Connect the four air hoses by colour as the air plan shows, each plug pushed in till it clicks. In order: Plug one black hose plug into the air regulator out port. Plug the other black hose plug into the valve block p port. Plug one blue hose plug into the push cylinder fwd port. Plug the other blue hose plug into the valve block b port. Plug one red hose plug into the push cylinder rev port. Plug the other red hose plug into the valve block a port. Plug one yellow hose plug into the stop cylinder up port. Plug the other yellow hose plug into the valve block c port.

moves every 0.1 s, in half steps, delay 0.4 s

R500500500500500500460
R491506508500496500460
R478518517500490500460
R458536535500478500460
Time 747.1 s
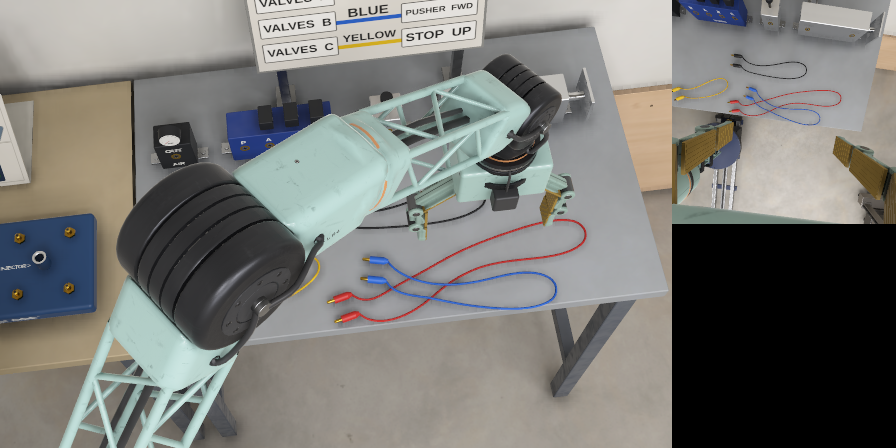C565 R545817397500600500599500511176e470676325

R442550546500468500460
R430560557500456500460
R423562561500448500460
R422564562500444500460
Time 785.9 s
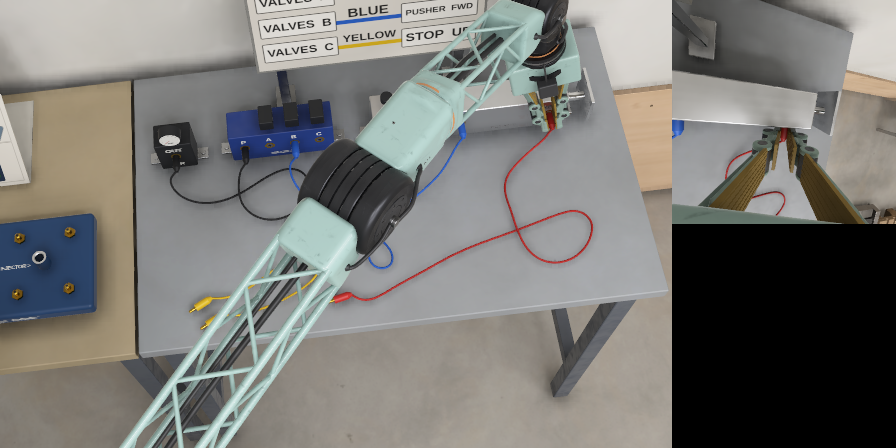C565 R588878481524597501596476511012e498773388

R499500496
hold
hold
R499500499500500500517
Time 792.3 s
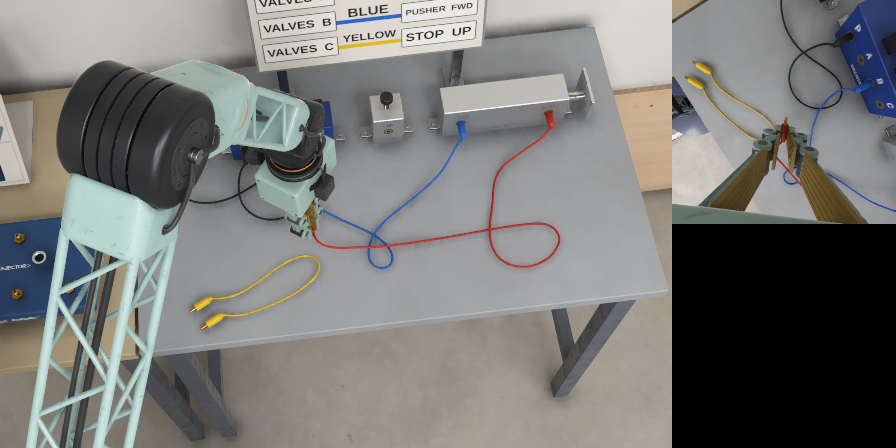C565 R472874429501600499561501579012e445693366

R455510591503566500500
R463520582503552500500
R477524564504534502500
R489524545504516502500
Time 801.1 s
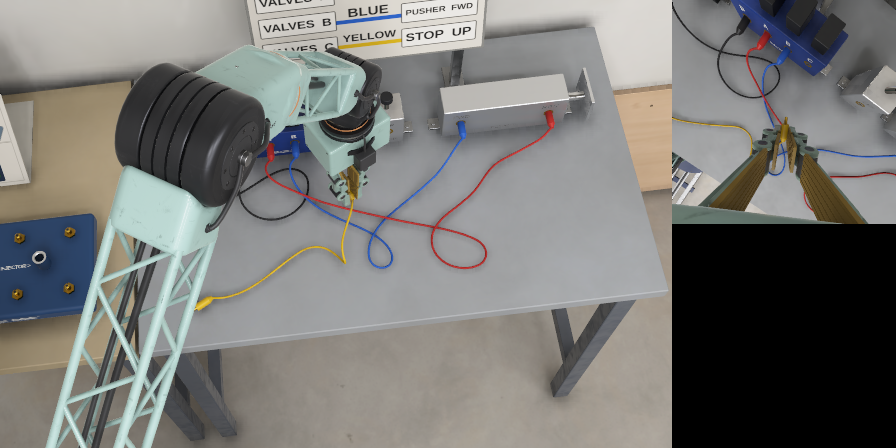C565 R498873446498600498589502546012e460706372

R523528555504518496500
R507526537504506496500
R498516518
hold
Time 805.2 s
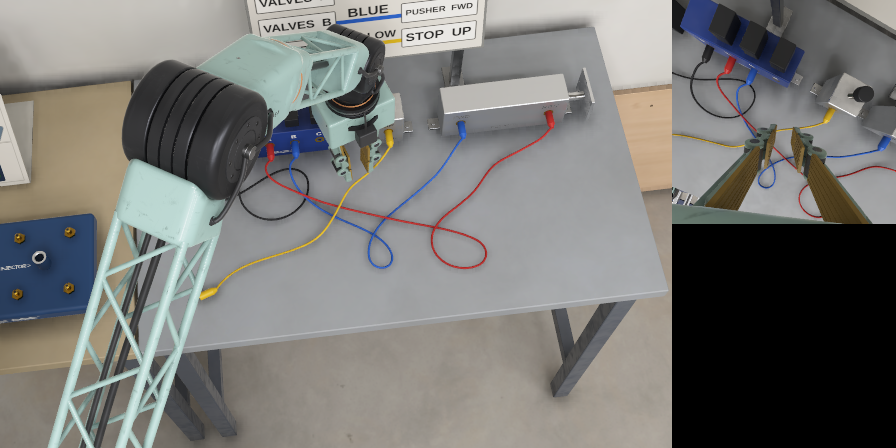C565 R492872450501600502585498552030e454702372

R399502424494426503500
R399502424496428504500
R401504422496430504500
R402506424496432504500
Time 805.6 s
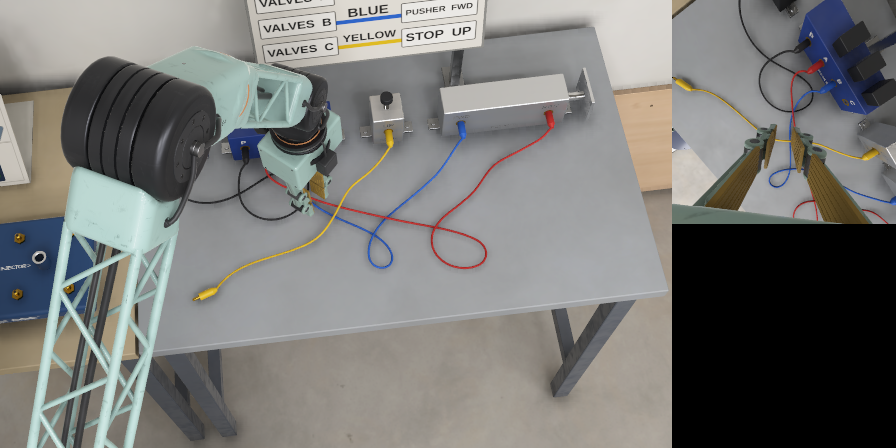C565 R471872434502600502548497588030e443692366

R403510425496438504500
R407514430497446503500
R420520438497456503500
R436524450497466503500
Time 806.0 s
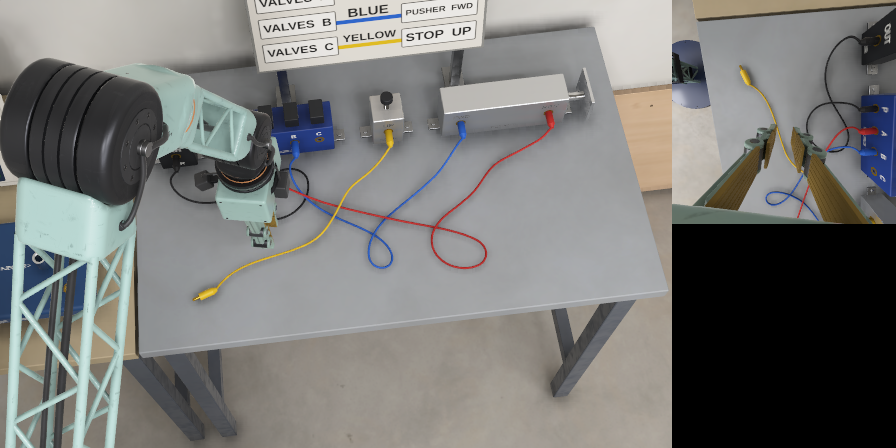C565 R451873418501600502499498600030e432685361

R455524465496480504500
R471520477496490504500
R486512491497496503500
hold
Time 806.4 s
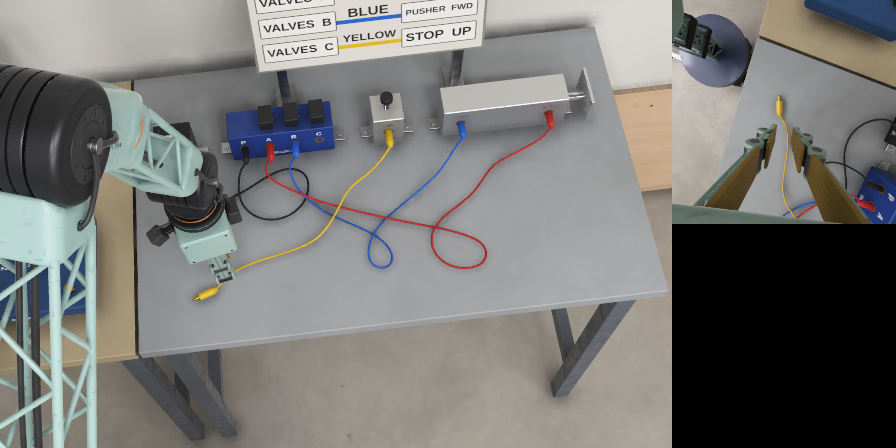C565 R433876404501600502464499593030e423682360

hold
hold
R500514500
R501528501
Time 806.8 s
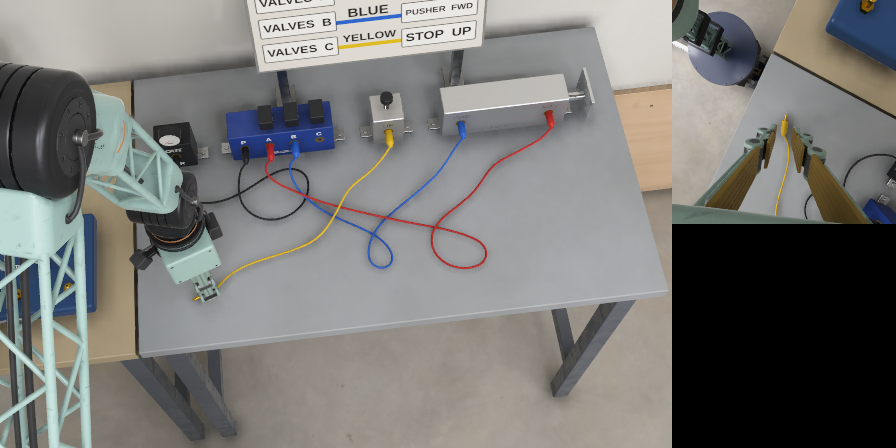C565 R428879400501600501457500590030e421683361

R501536501
R500534500
R500528500
R501522501500500500470
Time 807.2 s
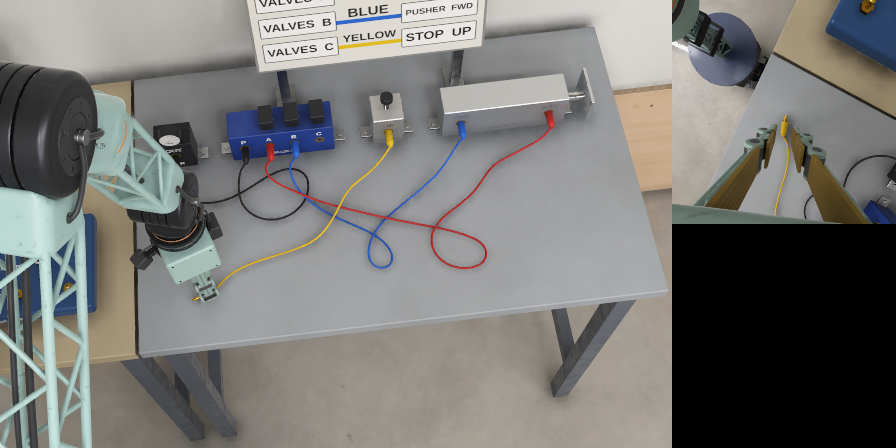C565 R428881400500600500457500590030e422685364

R500510500
hold
hold
hold
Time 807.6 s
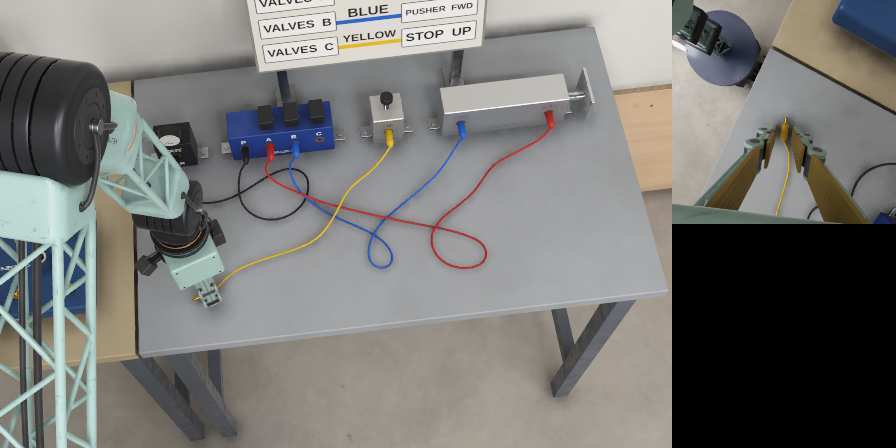C565 R429888400500600500457500590030e423690369

hold
R500496500
R503478503
R508458509500506500500
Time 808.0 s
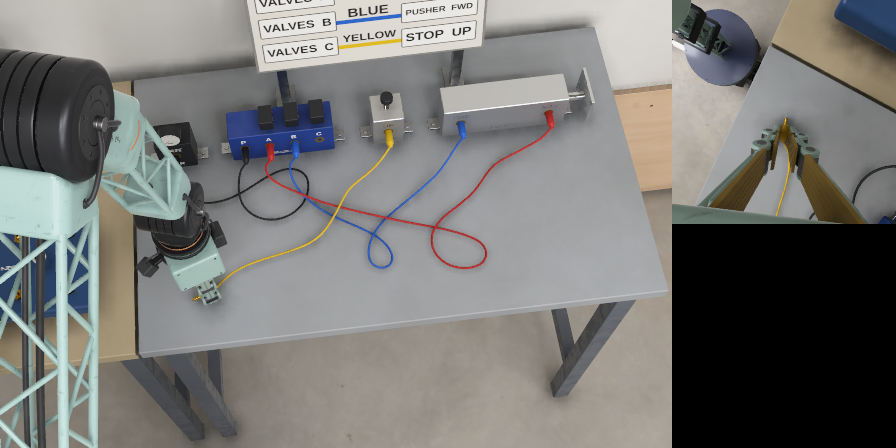C565 R428888400500600500457500590013e423690369

R528442528500526500500
R548440551500546500500
R566456570499562501500
R572474578500570500500
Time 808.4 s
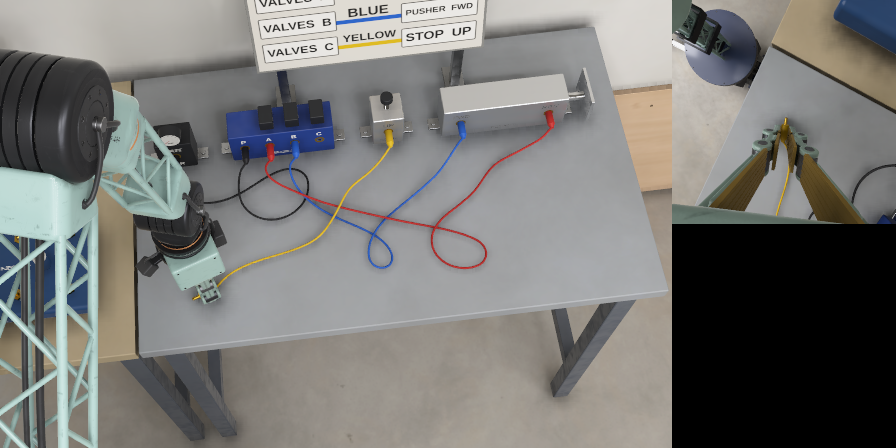C565 R429886400500600500457500590012e422687366

R576490579500574497500
R574496576500574497500
R571498573503576497500
R568500573503576497500
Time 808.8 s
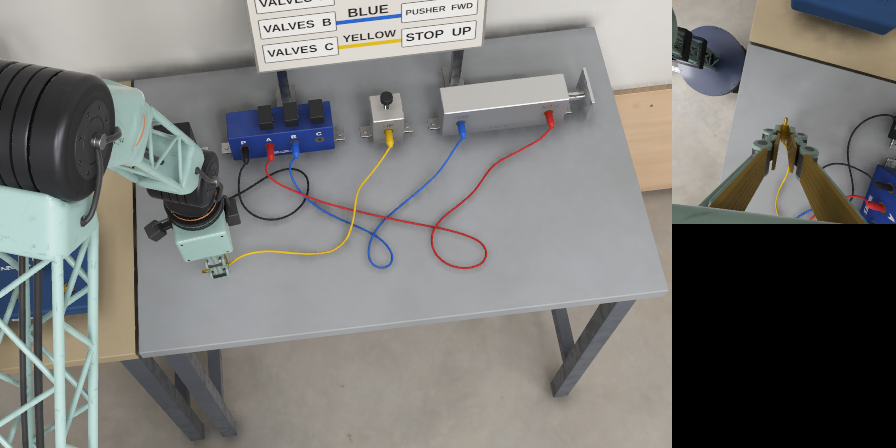C565 R439875411499600499490500600012e428685362

R568498570503574497500
R570498572502574496500
R570500575502574496500
R571500576502574496500
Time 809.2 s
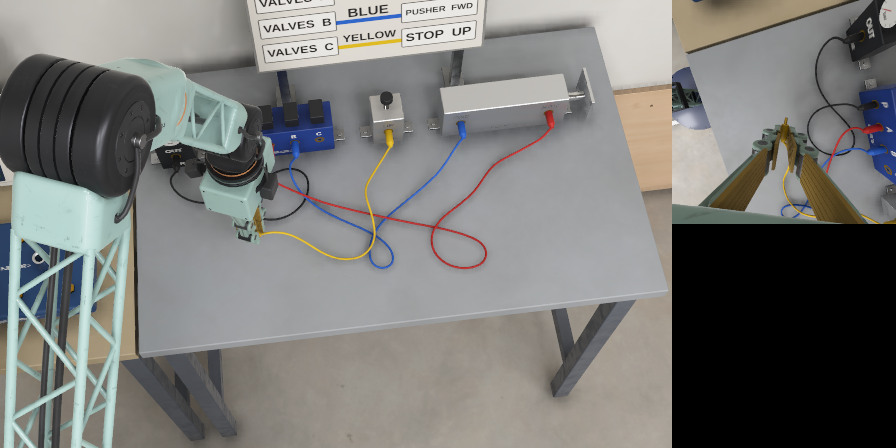C565 R453874427498600499543502590012e436691367

R572504583503572497500
R569508583503566497500
R551516578504552496500
R533524567504536496500
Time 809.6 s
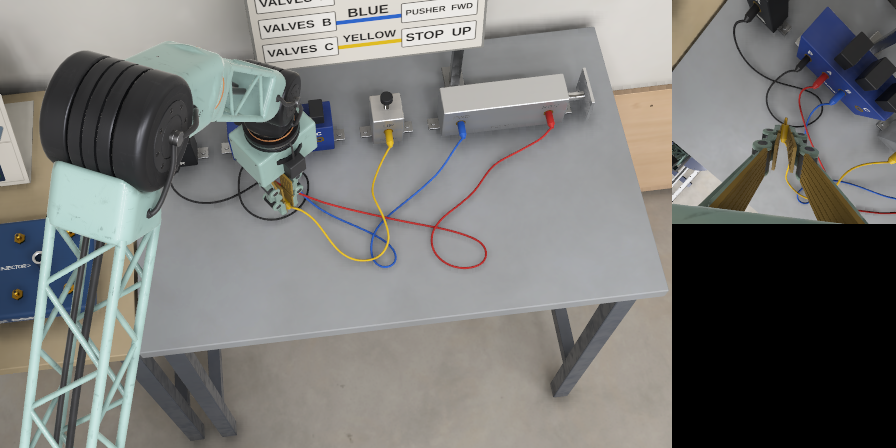C565 R467873442499600498583502556012e443699373

R514526549504520496500
R502522533
R495512515
R496506504
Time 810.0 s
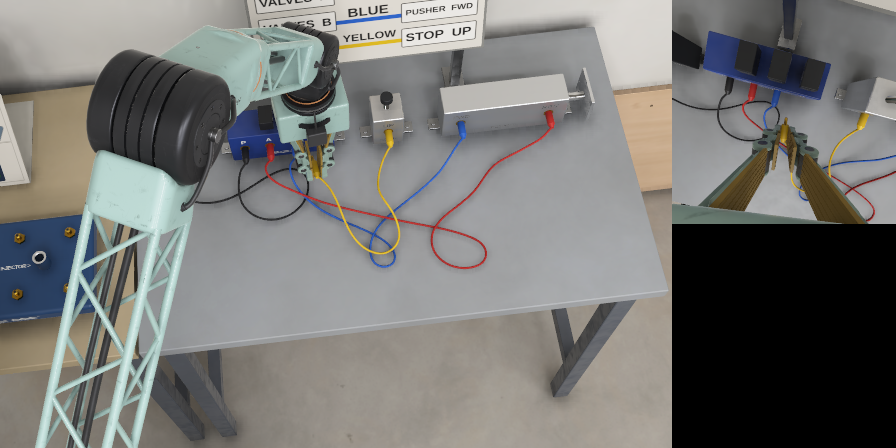C565 R479875458499600498599502516012e450710381

hold
hold
R500500506
R499500511
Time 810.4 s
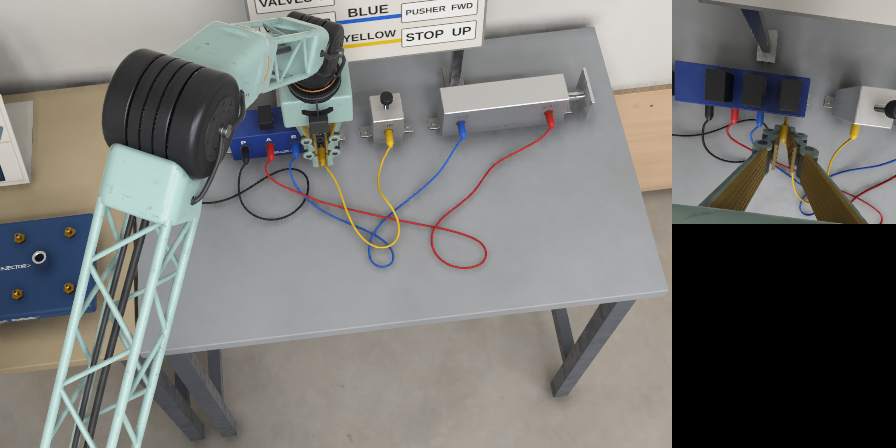C565 R480879464500600499599500510012e449713384

R498500518
R497500521
R499500523
R499500523
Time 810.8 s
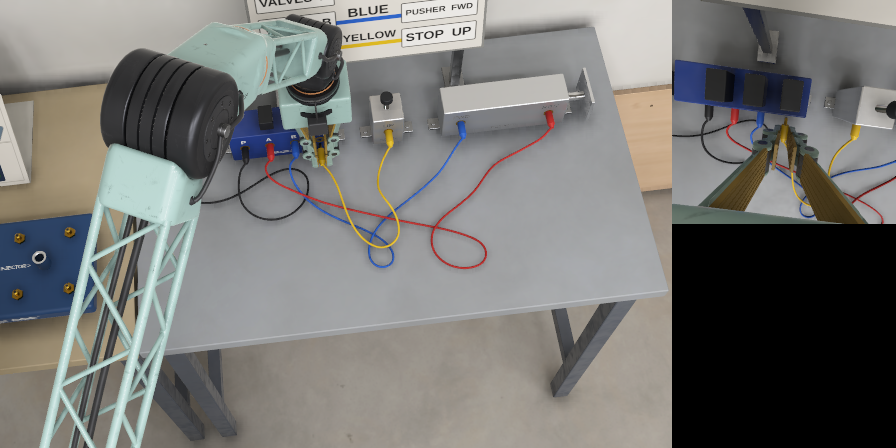C565 R480879464500600500599500511012e449714384

R499500523
R497500521
hold
R501500510
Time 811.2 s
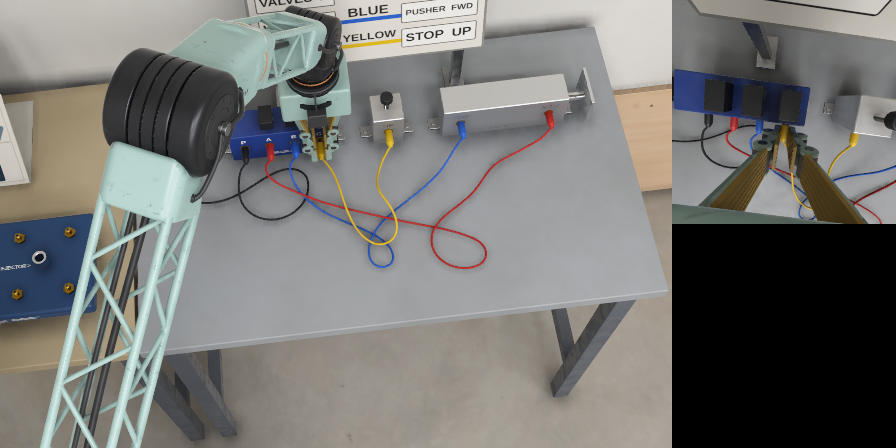C565 R480879468500600499599500511012e449717386

R501500501
R502500496
R500500494
hold
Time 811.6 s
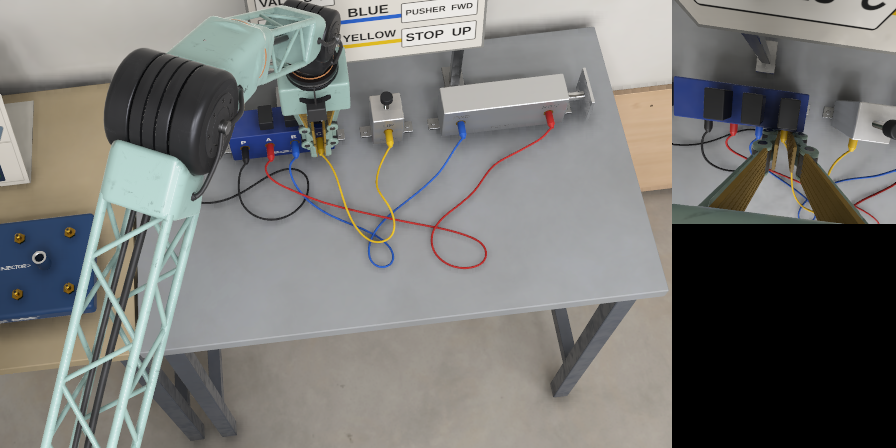C565 R480879469500600498599500511012e449717387

hold
R499498499500500500518
R500500500
hold
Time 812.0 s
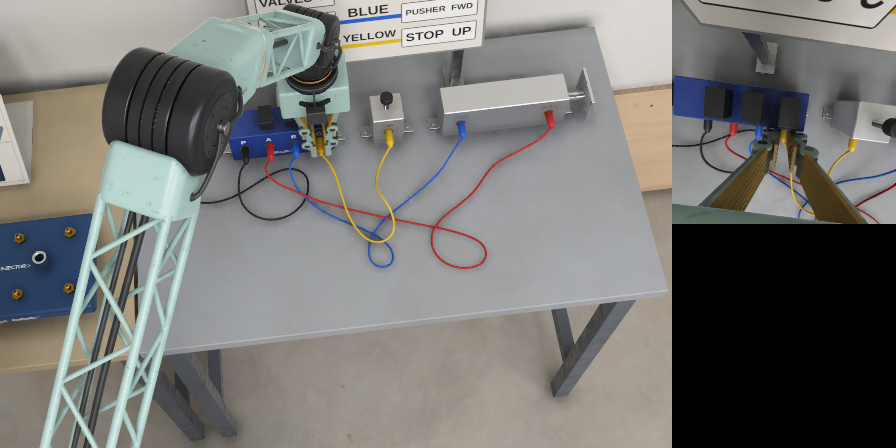C565 R479879469500600501599500511012e449716386

hold
R501496499
R500492497
R500480494
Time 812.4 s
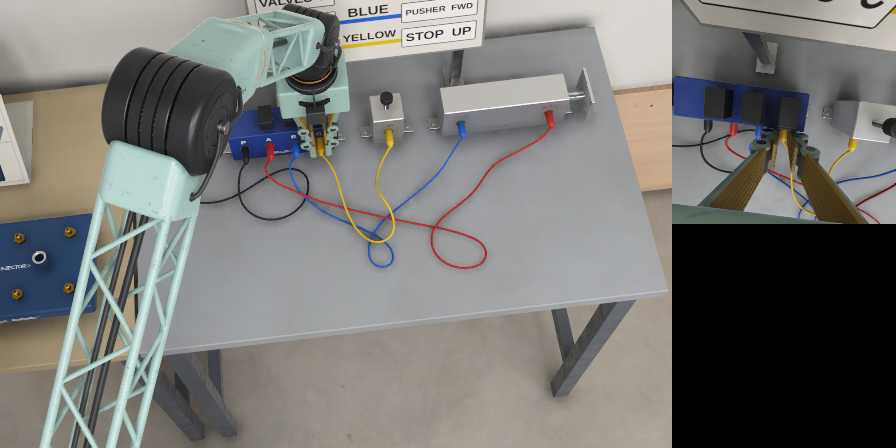C565 R479879469500600500599500510028e449716386

R501466486500500500540
R505446466499500501540
R506434446499500501540
R506430432500498500540
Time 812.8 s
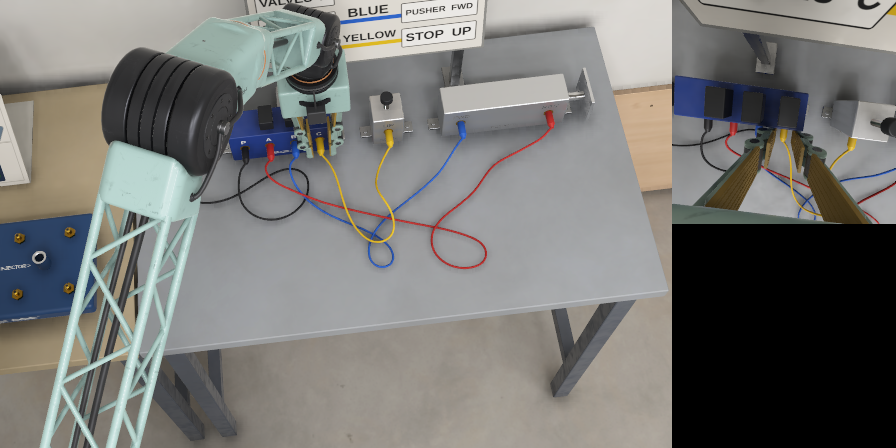C565 R480878469500600500599500510030e449715385

R505434428499500501540
R506444435497500500540
R507454448496500501540
R503468462496500501540
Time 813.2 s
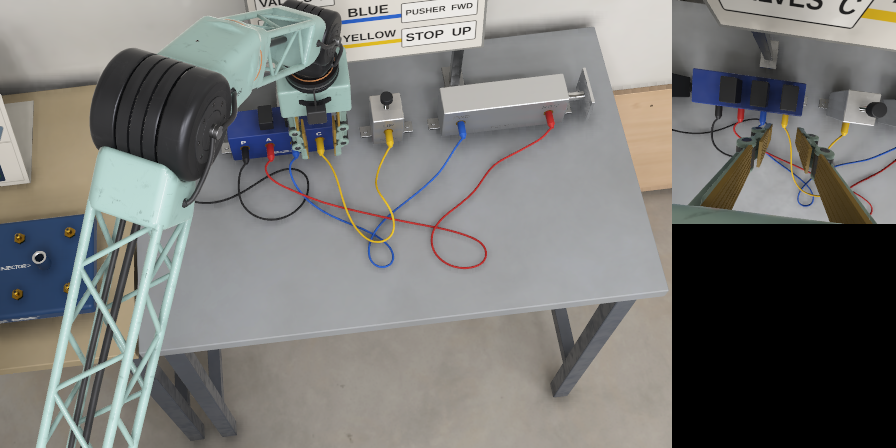C565 R481867461500600501599500511062e448703375

R504480475496500501540
R502490487496500501540
R499496496497500500535
hold
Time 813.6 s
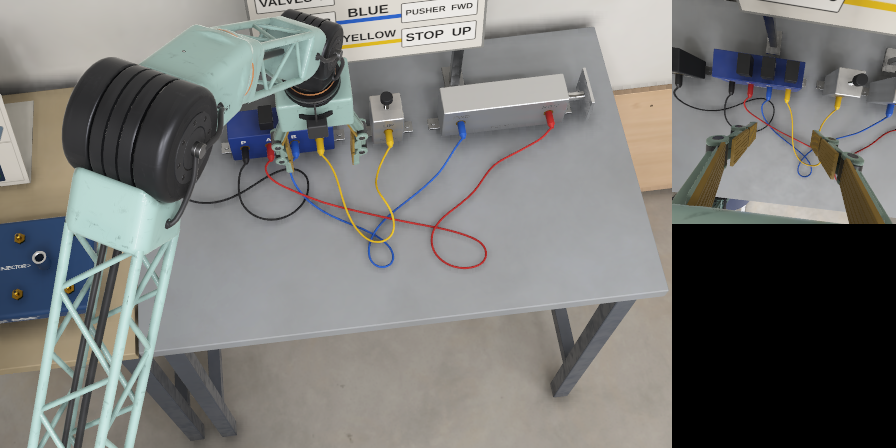C565 R482856449500600502599499511119e447693365

hold
hold
hold
hold
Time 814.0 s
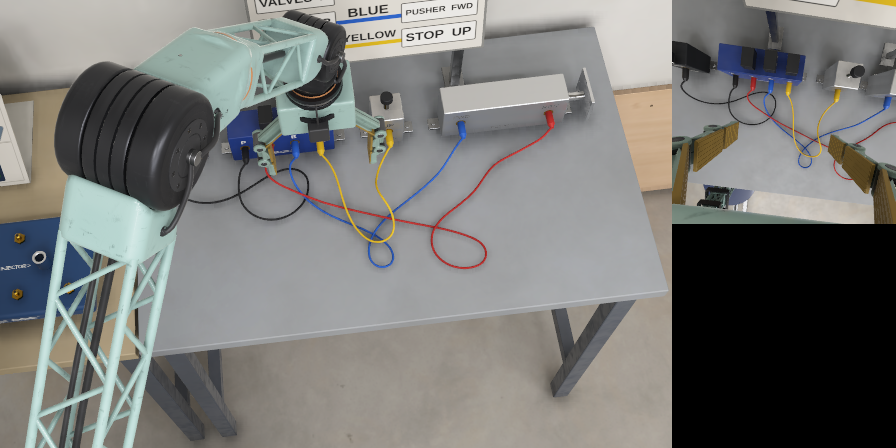C565 R482854446500600501599500511175e447692364

hold
hold
hold
hold
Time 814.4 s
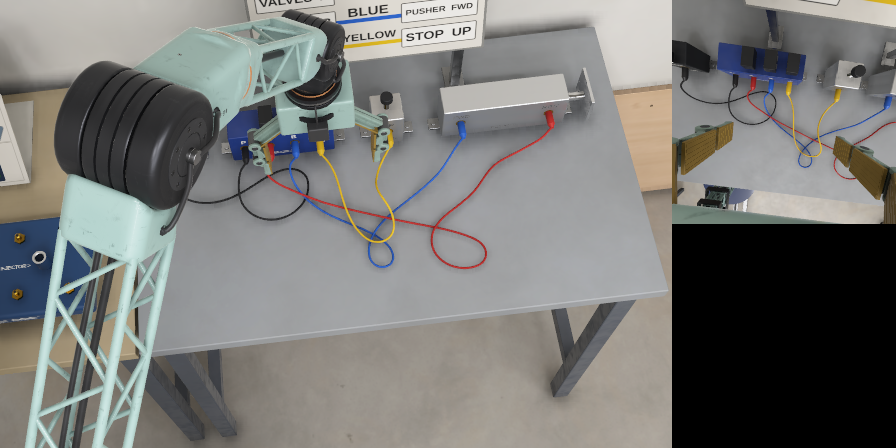C565 R482854446500600500599500511176e447692364

hold
hold
hold
hold
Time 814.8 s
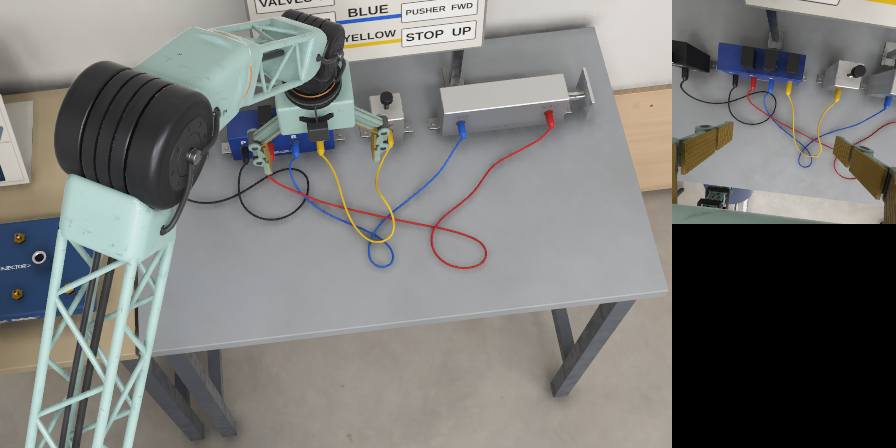C565 R482854446500600500599500511176e447692364

hold
hold
hold
hold
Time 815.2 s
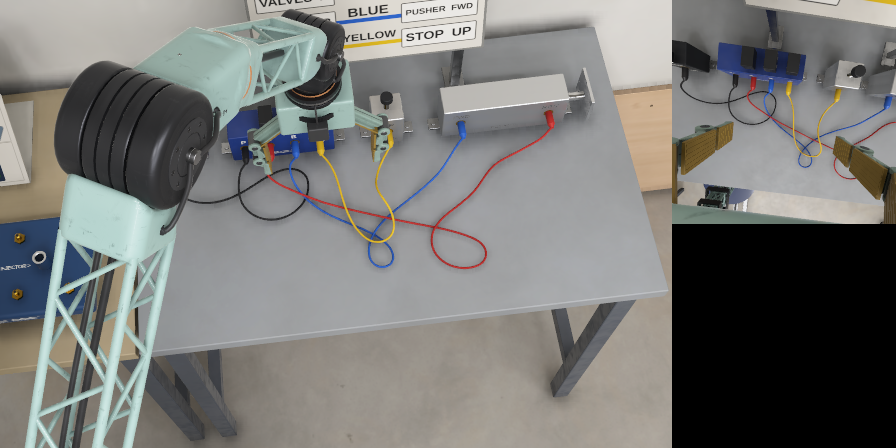C565 R482854446500600500599500511176e447692364

done
